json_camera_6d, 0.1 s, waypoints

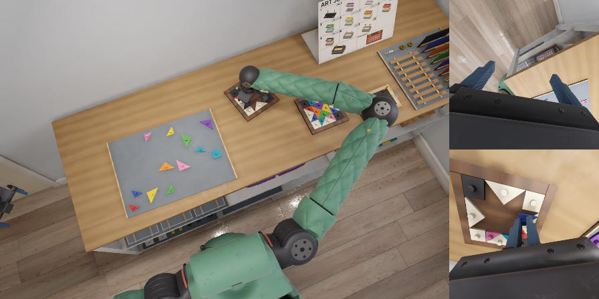R 104 -225 1526, 1 32 95, -47 84 -28, 11. L -745 210 1177, 1 32 95, 34 -89 30, 110. Camera 2222, -1 -32 -95
{"right": {"position": [0.104, -0.225, 1.526], "rotation": [0.883, 0.440, -0.164, -0.469, 0.838, -0.280], "gripper": 0.011}, "left": {"position": [-0.745, 0.210, 1.177], "rotation": [-0.942, -0.315, 0.113, 0.335, -0.892, 0.303], "gripper": 0.110}}

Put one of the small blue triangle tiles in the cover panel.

{"right": {"position": [0.104, -0.225, 1.527], "rotation": [0.878, 0.450, -0.162, -0.478, 0.832, -0.281], "gripper": 0.000}, "left": {"position": [-0.744, 0.209, 1.177], "rotation": [-0.942, -0.316, 0.114, 0.336, -0.892, 0.302], "gripper": 0.110}}
